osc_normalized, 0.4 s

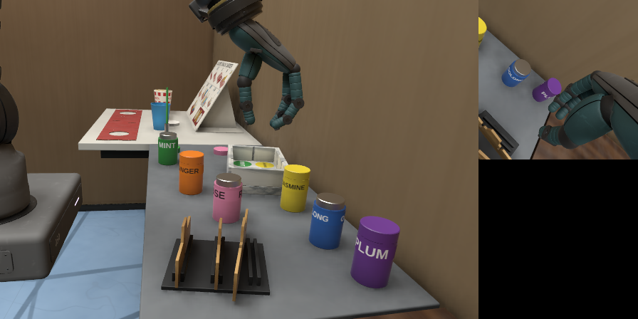R 469 -189 220, -8 -3 -100, 99 -15 -7, 20, tips 13 23 105, 18 56 106, 3 56 105. Base. Camera 333 -606 293, 24 93 -29, 97 -23 7

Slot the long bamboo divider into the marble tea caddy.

[-0.060, -0.092, -0.440, -0.070, 0.010, -0.216, 0.51, 0.000, 0.000, 0.000, 0.000, 0.000, 0.000, 0.000, 0.000, 0.000, 0.000, 0.000, 0.000]
